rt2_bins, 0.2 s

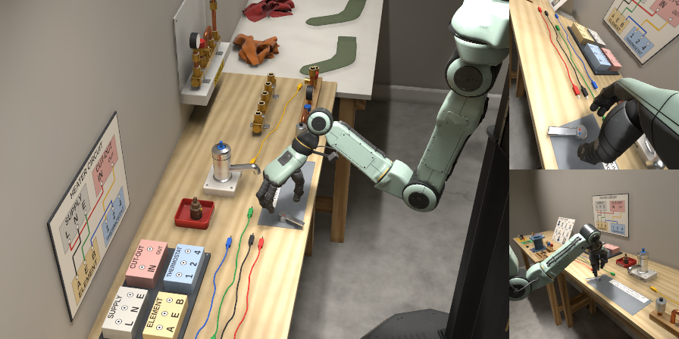R 504 -166 71, 0 0 -100, 96 29 0, 68, tips 19 12 149, 30 99 150, 8 99 149, -13 48 80. Base. Camera 866 1448 1471, -14 -78 -61, -98 18 -1

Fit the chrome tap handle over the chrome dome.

0 127 129 105 128 128 125 121 128 132 128 128 124 128 128 124 128 128 128 128 128 128 128
